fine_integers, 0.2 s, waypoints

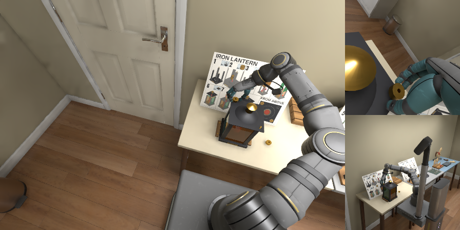R 529 28 196, 1 0 -100, -21 98 -1, 29, tips 13 18 105, 20 60 106, 5 60 105. Base. Head 16 56. Camera 8 178 748, 54 15 -83, 28 -96 0
52916,2826,19643,-3261,31158,-89,2890,1256,1847,10477,2037,5969,10568,542,6024,10509,0,0,0,2799,9784

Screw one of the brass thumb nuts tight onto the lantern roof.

52805,2961,19610,-1519,31302,-110,1242,1366,3182,10183,1948,5157,10381,542,5419,10309,-11,84,0,2787,9780
